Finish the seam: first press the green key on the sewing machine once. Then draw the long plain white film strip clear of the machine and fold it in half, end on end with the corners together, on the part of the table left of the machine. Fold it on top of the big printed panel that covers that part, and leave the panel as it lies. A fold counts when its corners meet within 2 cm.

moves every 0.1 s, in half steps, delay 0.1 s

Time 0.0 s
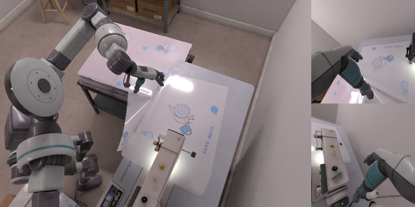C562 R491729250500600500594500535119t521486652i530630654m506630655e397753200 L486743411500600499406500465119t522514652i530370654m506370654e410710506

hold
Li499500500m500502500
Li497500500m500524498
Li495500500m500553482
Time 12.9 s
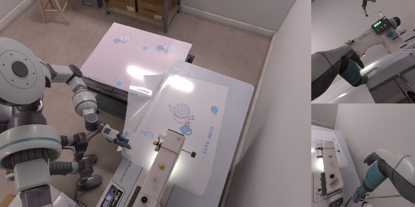C562 R491700250500600500594500535119t521486652i530630654m506630655e410735204 L451815355568564465443577529016t521468653i523417655m508445593e345814484

L512496523t500496500i501504500e506484521
L510498521t500496500i501504500
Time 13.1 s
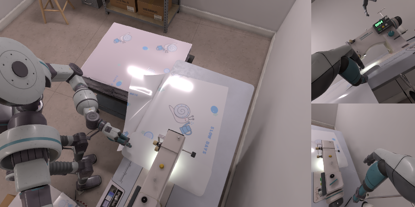C562 R491700250500600500594500535119t521486652i530630654m506630655e410735204 L452814358568564465443577529013t521466653i523419655m508445593e346813486

L508500519t500496500i501504500
L505500514t500496500i500504500
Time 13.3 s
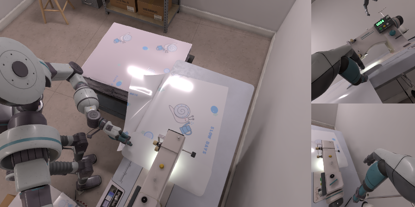C562 R491700250500600500594500535119t521486652i530630654m506630655e410735204 L453814360568564465443577529009t522463653i524422655m508445593e346811488

L503502510t500496500i500504500
Lt500496500i500504500
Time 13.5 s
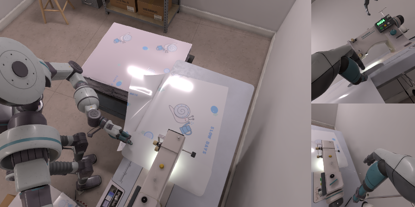C562 R491700250500600500594500535119t521486652i530630654m506630655e410735204 L453814361568564465443577529005t522461653i524424655m508445593e346810489

L502500500t500496500i501504500
Lt500496500i501505500
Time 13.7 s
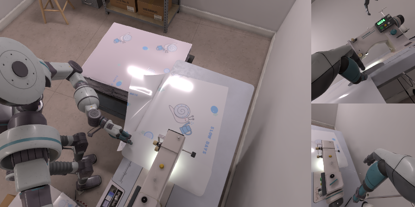C562 R491700250500600500594500535119t521486652i530630654m506630655e410735204 L454814362568564465443577529002t522458653i524427655m508445593e345810490

Lt499496500i500504500
Lt499496500i500505500
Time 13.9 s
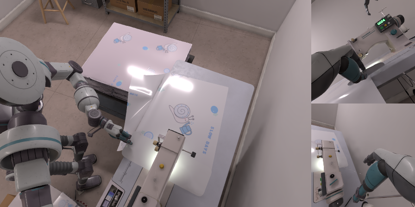C562 R491700250500600500594500535119t521486652i530630654m506630655e410735204 L454814362568564465443577529000t522456653i525430655m508445593e346810490

Lt500496500i500505500
Lt500495500i500505500
